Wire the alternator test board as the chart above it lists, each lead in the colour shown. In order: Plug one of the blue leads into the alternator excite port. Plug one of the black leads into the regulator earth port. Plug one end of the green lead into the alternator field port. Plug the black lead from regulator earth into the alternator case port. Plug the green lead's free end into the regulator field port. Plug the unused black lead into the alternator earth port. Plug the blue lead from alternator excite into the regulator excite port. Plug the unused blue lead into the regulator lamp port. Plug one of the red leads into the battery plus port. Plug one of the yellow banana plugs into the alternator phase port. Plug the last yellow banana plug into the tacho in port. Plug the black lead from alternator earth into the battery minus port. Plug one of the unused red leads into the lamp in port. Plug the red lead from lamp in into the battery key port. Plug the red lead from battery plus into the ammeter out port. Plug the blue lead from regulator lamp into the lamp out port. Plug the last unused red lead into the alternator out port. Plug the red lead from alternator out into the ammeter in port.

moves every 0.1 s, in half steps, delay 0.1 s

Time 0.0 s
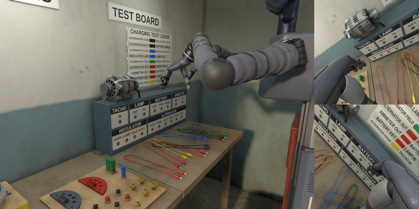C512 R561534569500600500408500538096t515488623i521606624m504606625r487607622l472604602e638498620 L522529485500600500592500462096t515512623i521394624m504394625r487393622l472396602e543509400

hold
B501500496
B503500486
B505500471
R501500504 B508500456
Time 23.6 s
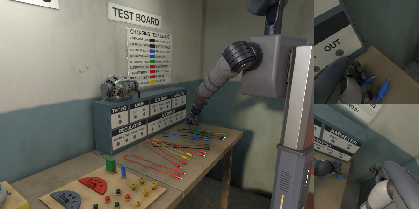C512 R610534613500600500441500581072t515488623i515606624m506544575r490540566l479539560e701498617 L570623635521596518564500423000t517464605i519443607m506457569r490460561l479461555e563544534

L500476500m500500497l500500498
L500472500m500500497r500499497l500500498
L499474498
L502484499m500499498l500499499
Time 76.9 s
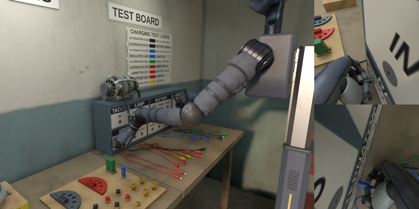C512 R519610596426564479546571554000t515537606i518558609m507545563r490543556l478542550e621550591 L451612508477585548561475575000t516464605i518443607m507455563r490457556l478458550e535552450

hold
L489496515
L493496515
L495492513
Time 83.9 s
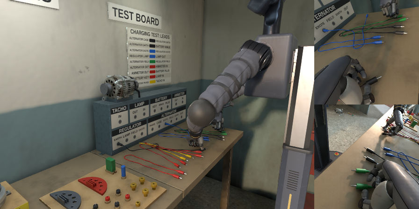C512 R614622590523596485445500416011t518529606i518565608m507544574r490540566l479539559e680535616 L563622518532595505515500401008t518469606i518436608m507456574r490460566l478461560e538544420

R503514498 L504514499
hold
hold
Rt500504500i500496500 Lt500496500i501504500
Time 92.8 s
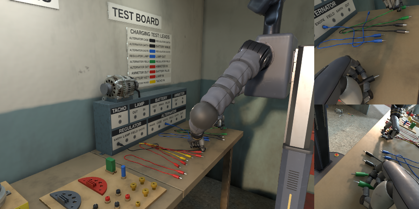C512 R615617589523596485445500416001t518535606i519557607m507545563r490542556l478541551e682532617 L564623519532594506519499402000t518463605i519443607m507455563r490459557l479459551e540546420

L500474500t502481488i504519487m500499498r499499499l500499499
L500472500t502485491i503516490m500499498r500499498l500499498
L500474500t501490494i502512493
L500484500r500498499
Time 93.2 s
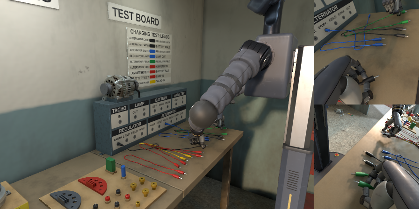C512 R615617589523596485445500416001t518535606i519557607m507545563r490542556l478541551e682532617 L563618519532594506519500402000t518464606i521443607m507454561r490458555l478458550e539543418

L500494500m500500501l500500501
hold
hold
Lt505488494r500500501
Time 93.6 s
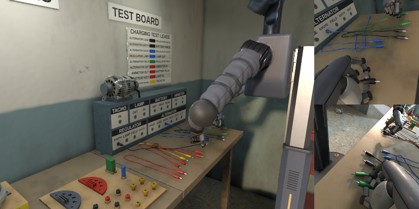C512 R615617589523596485445500416001t518535606i519557607m507545563r490542556l478541551e682532617 L563617519532594506519500402000t516464605i525445607m507454562r490456555l478458550e539543418

L500502500
L500510500
L500518500
L502524499
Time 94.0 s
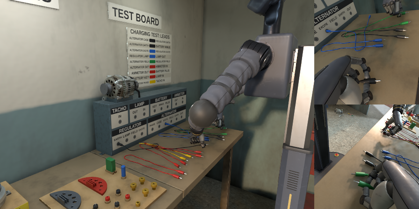C512 R615617589523596485445500416001t518535606i519557607m507545563r490542556l478541551e682532617 L563619519532594506519500402000t517465606i525445607m507454562r490457556l478458551e539544419

L502524499
L500520500
L500516500t504491495
Lt502497498i497505497
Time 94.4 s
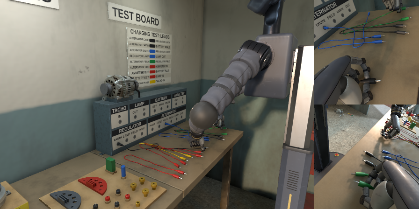C512 R615617589523596485445500416001t518535606i519557607m507545563r490542556l478541551e682532617 L563623519532594506519500402000t517465606i525445607m507454562r490457556l478458551e540546420

Lt500501500i500499500
Lt500502500i501498500
Lt500503500i502497500
Lt500504500i502497499
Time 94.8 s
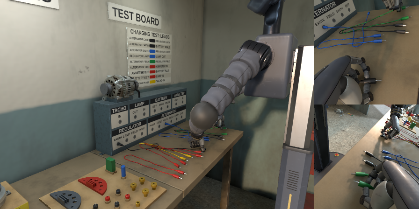C512 R615617589523596485445500416001t518535606i519557607m507545563r490542556l478541551e682532617 L564624519532594506519500402004t517467606i526442607m507454562r490457556l478458551e540546420

Lt500506500i498493500m500501505r500502503l501502503
Lt500503500i495494501m500501506r500501503l501503505
Li493495501m500502508r500502506l500501503
Lm500501507r500501504l501502503
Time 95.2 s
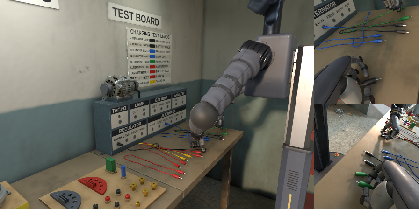C512 R615617589523596485445500416001t518535606i519557607m507545563r490542556l478541551e682532617 L564624519532594506519500402011t517472606i522435608m507456568r490458560l478460555e540546420

Li496499500r500500502l501502503
Lm500500503r500500502l501501503
Lr500500502
Lr500500502
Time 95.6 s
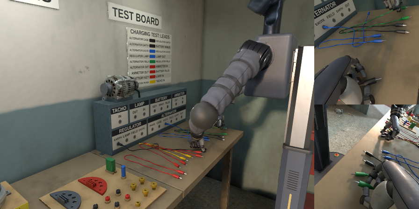C512 R615617589523596485445500416001t518535606i519557607m507545563r490542556l478541551e682532617 L564624519532594506519500402011t517472606i518434608m507457574r490459564l479462558e540546420

Lt500499500r500501503l500499502
L497496500t501496499i500504499m500500499r500501501l500499501
L497492500t501498500i500502500m499500500r500501501l500500501
L494486499t501495499i501505498m500500499r500500499l500500499
L494480499t500502501i500500501m500500501r500500501l500500501
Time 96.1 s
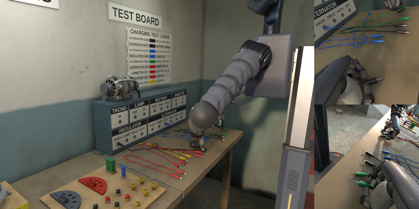C512 R615617589523596485445500416001t518535606i519557607m507545563r490542556l478541551e682532617 L563623519532594506519499402007t518469606i518436607m506457573r490460566l479461559e539545419

L492474499t500498499i500504499m500500499r500500499l500500499
L491472497t499502501i499498501m500500501r500500501l500500501
L491470497t500501501
L492474499t500502501
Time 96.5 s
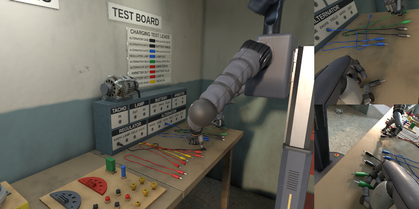C512 R615617589523596485445500416001t518535606i519557607m507545563r490542556l478541551e682532617 L561617518532594506519499402006t517468606i518438607m506457574r490460566l478461559e538541418

Rt502512493i502490495r500501500l500501500 L494484499
hold
hold
hold
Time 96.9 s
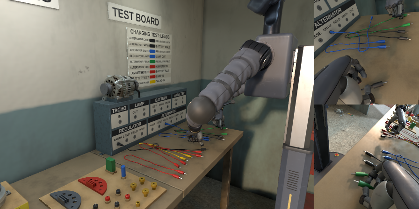C512 R615617589523596485445500416001t519535605i519557607m507545563r490543556l478542551e682532617 L560614518532594506519500402008t518470606i518436608m506457574r490460566l478461560e537540417

L504510502500508500500
L509522503501516502500
L512530504501520502500
L513532501500520500500
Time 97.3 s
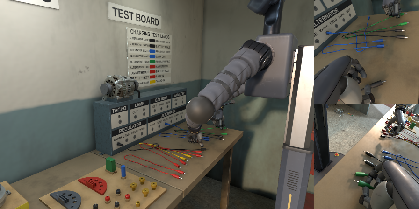C512 R615617589523596485445500416001t519535605i519557607m507545563r490543556l478542551e682532617 L562617518532595504512500401008t518470606i518436608m506457574r490460566l478461560e535541421

L511530502500514500500
L508524501500508500500
L507518500500504500500
L504512499
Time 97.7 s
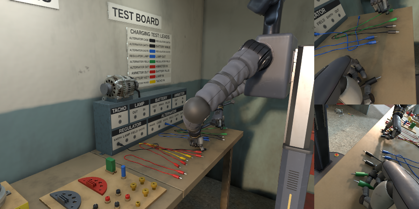C512 R615617589523596485445500416001t519535605i519557607m507545563r490543556l478542551e682532617 L564623518532595501502500400008t518470606i518436608m506457574r490460566l478461560e534542424

L503508498
hold
Lt500496500i501504500
Lt500495500i501505500
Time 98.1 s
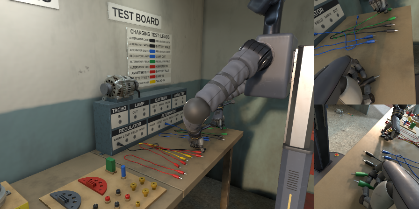C512 R615617589523596485445500416001t519535605i519557607m507545563r490543556l478542551e682532617 L564624519532595501502500400008t518470606i518436608m506457574r490460566l478461560e534543424

hold
Li500505501
Lt500499499i500504498l501500499
Lt501488493i502513492m500500497r500500497l501500498
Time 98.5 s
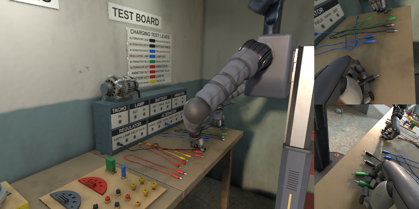C512 R615617589523596485445500416001t519535605i519557607m507545563r490543556l478542551e682532617 L564624519532595501502500400002t518466606i518441608m506457574r490460566l478461560e535543424

Lt503478486i505520485l501500497
Lt503476484i505521484m500500497r500500497
Lt503479487i505521486m500500497r500500497l501500497
Lt503476484i505523484m500500497r500500497
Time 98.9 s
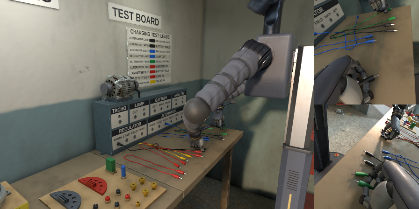C512 R615617589523596485445500416001t519535605i519557607m507545563r490543556l478542551e682532617 L564624518532595501502500400000t518464604i519443606m507457571r490460563l479461557e535543424

Lm500500497r500500497l500500498
Lm500500497r500500497l500500498
Lm500500497l500500498
Lm500500497r500499498l500499498
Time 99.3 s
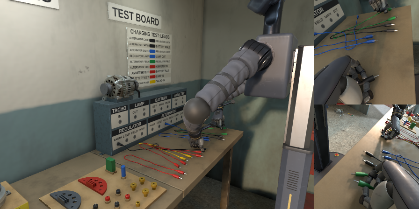C512 R615617589523596485445500416001t519535605i519557607m507545563r490543556l478542551e682532617 L564624518532595501502500400000t518463605i519443607m507457567r491460559l479461554e535543424

hold
L500496500i505523482m500499498r499499498l500499499
L500488500
L501480502t503478485i505522484m500499498r500499499l500499499
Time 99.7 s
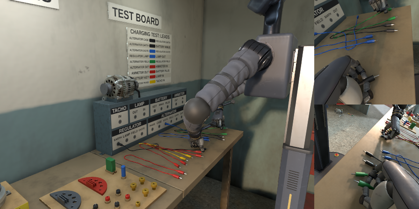C512 R615617589523596485445500416001t519535605i519557607m507545563r490543556l478542551e682532617 L564624518532595501502500400000t518463605i519443607m507456564r490459557l479460552e534542424

L500476500t502482488i504519487m500499498r500499498l500499498
L500472500t501486491i503516490m500499498
L500474500t501490495i502512494r500499498l500499499
L500484500r500498499
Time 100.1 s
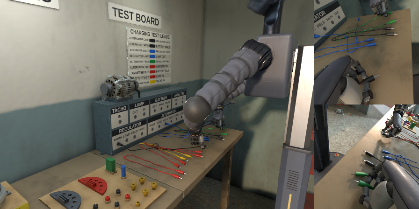C512 R615617589523596485445500416001t519535605i519557607m507545563r490543556l478542551e682532617 L564618518532595501502500400000t518464605i519443607m507455561r490458555l478459550e534540422

L500494500m500500501
hold
hold
R498496501500504500500 L498498501500498500500
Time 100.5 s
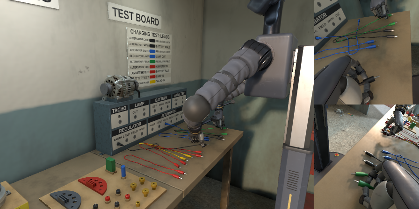C512 R615617589523596485445500416001t519535605i519557607m507545563r490543556l478542551e682532617 L564617518532595501502500400001t518465606i519443607m507455562r490457555l478458550e534540422

R496494501500510500500 L498494504499492498500
R491488501502520499500 L496488505496484498500
R488484504500530497500 L494482509492478499500r499500501l500500501
R480478507500542497500 L489478515489468498500
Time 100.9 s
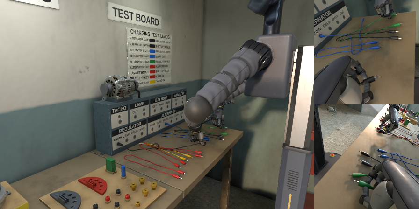C512 R613614590522596482434501425001t519535605i519557607m507545563r490543556l478542551e684530617 L563615520533594501513497401001t518465606i519443607m507455562r490457555l478458550e535541421

R473476507501552494500 L483476521488460496500
R464474508501560494500e516476506 L477474526487454495500
R456474506499564496500e509478506 L474472533488452494500
R450476508499564496500 L473474538487450492500
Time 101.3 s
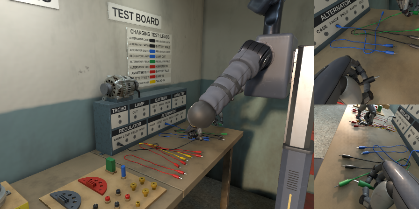C512 R605609591516595474409504459001t519535605i519557607m507545563r490543556l478542551e688526618 L559609525536593504543487411001t518465606i519443607m507455562r489457556l478458551e539547423

R446478506498564494500 L471478542486450490500e505530543
R444482507498566494500 L468482544488450489500t502487493i503512493e503528549
R444486507497566495500t500513493i502488493 L466486546490450490500t502488494i502511494
R444490507497566495500t501516491i503485491 L468488544491450487500
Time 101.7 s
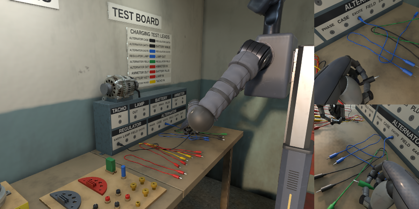C512 R593605592506594468400508505001t519535605i519557607m507545563r490543556l478542551e686526619 L552605535541591510571475434001t518464606i518443607m507455562r489457556l478458551e540553433

R443492506495566496500t501518489i503483489 L468490544491450487500
R442496508495568496500t502521486i504481487 L468494544492450486500
R442498508495568496500t502523484i505479485 L468496544495450486500
R441500510495568496500t503525482i505477483 L466498546497450485500
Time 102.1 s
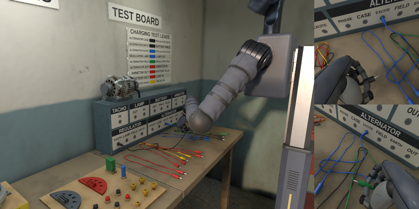C512 R580604594492593464414512550000t519536605i519557607m507545563r490543556l478542551e681536615 L545603545545587522587464466001t518464606i519443607m507455562r489457556l478458551e543559445

R441500510496566498500 L466500546497450485500
R444504510496566498500 L466502546499450484500e510512556
R444506510494566499500 L468504544500450486500t502487493i503512492
R444508510494566499500 L465506544502450486500t501489494i502511493
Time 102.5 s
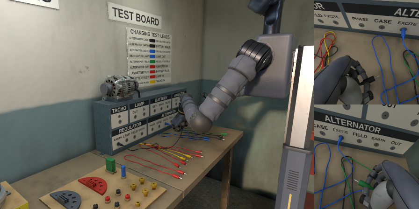C512 R567604596477592468448516584000t519536605i519557607m507545563r490543556l478542551e671550607 L538603555544582538588453500001t518464606i518443607m507455562r489457556l478458551e546562457

R444508510496566501500 L466508543504450485500t502487493i503512493
R445510512494566502500e421544453 L465508541504450485500t501489494i502511494
R443512513494566502500e416534453 L464510542505450487500t502486492i503513492
R444514514495566503500t502523484i505478484m500500499r500501499e413528449 L464514542507450485500t502489494i503511494
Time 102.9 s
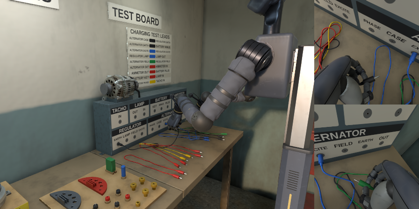C512 R554606599462590479493521598000t519536605i519557607m507545563r490543556l478542551e654559597 L530605565535576555577443529001t518464605i519443607m507455562r489457556l478458551e550564468

R446516513497566502500t501519487i504481487m500501499l500500499e412522444 L464516542508450487500t502487493i503512493
R448516517497564502500t501521486i504480486e411512445 L466516538509450489500t502489494i500511493
R451518517497560502500t502523483i505478483e414504450 L466516536510452490500t503486492i499513492
R458516517498552504500t502524482i505477482e424496458 L470516531509460491500
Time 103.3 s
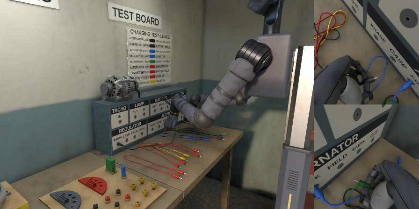C512 R543610603454589496538524589000t519536605i519557607m507546562r490543555l478542550e636562586 L522608575519569570556434550001t518464606i519443607m507455562r489457556l478458551e555564478

R465516517498544504500 L474514526508468494500t502488494i501511494
R474512516500532503500t502523484i505478484 L479512519505476497500
R481510511500522503500t501519487i504481487m500500499 L485512513503482498500
R489508508t500515491i503485491r500501499 L490506510502490499500
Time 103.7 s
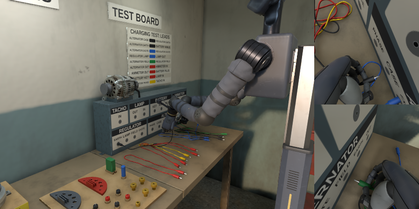C512 R537613607453588507559526577000t519536605i519557607m507546562r490543555l478542550e624560580 L516611579508565576543429556001t518465606i519443607m507455562r489457556l478458551e557563484

R492504506500504500500t500511494i502489494 L492504506
hold
Rt500511493m500500501r500499500
hold
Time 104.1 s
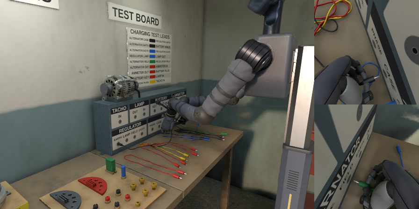C512 R535614608453588507560526575001t519535606i519557608m507546561r490544555l478542550e622560579 L515612580507565576542429557001t518465606i519443607m507455562r489457556l478458551e556563485

hold
R498500501 L497498502
R495498503 L493498505
R493498505499498498500 L492498506
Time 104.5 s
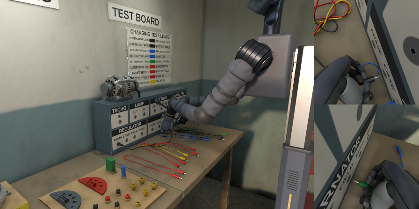C512 R535614608453588507560526575001t518535605i519557608m507546562r490543555l478542550e622559579 L515612581507565576542429557001t518465606i519443607m507455562r489457556l478458551e556562486

R493498505 L493500505500498500500
R493498505 L493500505
R493498505 L492500506
R493496505501500502500 L491498504501500502500
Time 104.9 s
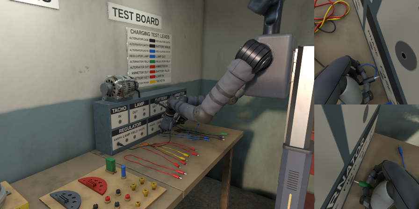C512 R534613609453588507560526576001t518535605i519557608m507546562r490543555l478542550e620558579 L513612582506565576542429557001t518465606i519443607m507455562r489457556l478458551e555561487

R492496506502502503500 L491498504502498503500
R492492506503502505500 L491496504502496503500
R492488506503502505500 L491492504502494503500t502487493i503513493
R490488507505502507500t501514492i503487492r500500501l501500501 L489492508503494505500
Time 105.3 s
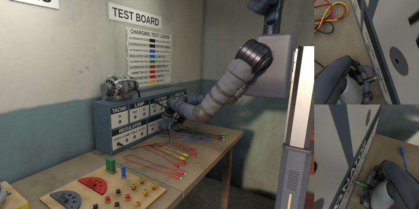C512 R532612610451587509560526576001t518535605i519557608m507546562r490543555l478542550e620558579 L511611582503564577542429557001t517464606i518443608m507455562r489457556l478458551e555561488

R484492509506502508500t502517490i504484490 L486494512506494505500t502484492i503515491
R481494511t503519488i504482487 L485494513t502482489i504518488
R479494512t504521486i505479485 L482492513501498502500t503479487i505521486
R479492512t504523484i505477482 L481492515t504477485i505523483
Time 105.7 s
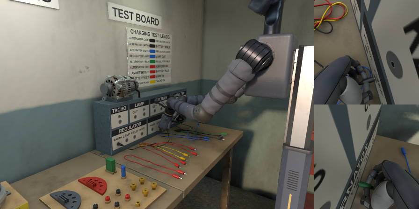C512 R531611611449585511561526575001t516536605i518557608m507546562r490543556l478542551e618557579 L509610584499563578541429557000t517464606i518442608m507455562r489457556l478458551e555560489

R479494512t505524483i506476481 L484494516t505475482i506525480
Lt505474481i506527479
hold
hold
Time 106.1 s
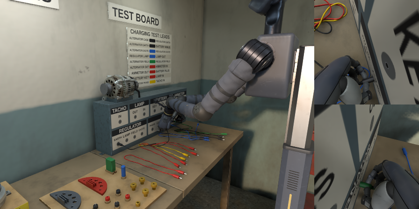C512 R530611612449585512561526575000t516536605i518558608m507546562r490543556l478542551e617556579 L509610584499563578541429558000t516463605i518442609m507455562r489457556l478458551e555560490

hold
R494494502t503513492i503486491 L493494505t505477484i506525481m500501501r500500501l501501501
R498494497t500499500i500499500 L500494500t503488493i503514490m500501505r500501502l500500502
R501494494t500498500i500501500 L502494499t502502499i500500497m500501507r500502505l501503505
R504494495t500497500i500502500 L503494498t501507501i499495499m500502508r500502508l501502504e494500492
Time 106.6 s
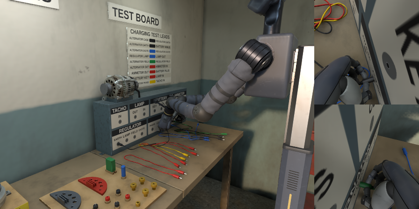C512 R530611612449585511560526575002t516535606i518559609m507546562r490543556l478542551e619557579 L509610584499562578541429557000t517463606i519441609m507456565r490458557l478458552e556561489

R507494495t500496500i500503499 L502492496t501508501i499495499m500501507
R508490494i499504499m500499503r500499502l500499501 L505490494i499496500m500500502r500501505l500500502
R517484496500498500500t501498500i500504499m500498507r500500504l500500503 L506484488t500502500m500500502r500500502
R527476496502496499500t501499501i500502500m500498507r500499504l500499503e531510520 L509478484500502500500i500499500m500499502l500500502
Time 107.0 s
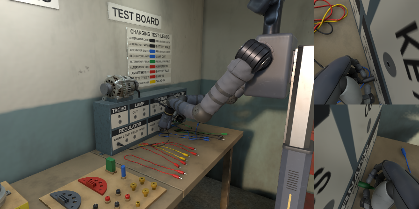C512 R531609611448585511560526576008t516531605i518563608m507545564r490542557l478541552e621558580 L510608583499562578542429557009t518470606i517435608m507457572r490460565l478461557e555561487

R538466495500488497500t501499501m500499507l501498506 L515468480498510501500t500499500i500501500
R548458496501480494500m500500505r500497504 L526462477495518503500l501500502
R559456498500470493500r500498504l500500503 L539460475493528505500
R563454500501462492500m500500502r500499504l500500502 L553460478492540506500
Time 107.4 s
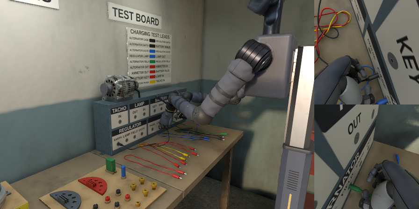C512 R540602610450586506552524582009t517530606i518564608m507543573r490540562l479539558e633561587 L514601578505564577548431554009t518470606i518436608m507456574r490460566l478461559e554563481

R568456504503458491500 L562466481490550510500
R569458505503456491500r500500502e585484555 L569472486489558512500e481494472
R571460507505456489500e586474557 L575480492488562514500e478492479
R571462507506454491500 L575486496489564515500
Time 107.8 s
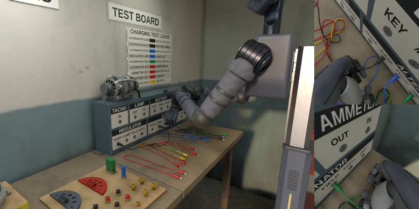C512 R555592610456589494525519595009t517530606i518564608m507543574r490540566l479539559e651558598 L528595574527571565571439536009t518470606i518436608m507456574r490460566l479461559e551563475

R571462507506454491500 L578492500491564516500
R572462509506456491500 L577494502494564516500
R572462509507456493500 L578498504497562517500
R573464510507456493500 L577502505497562517500
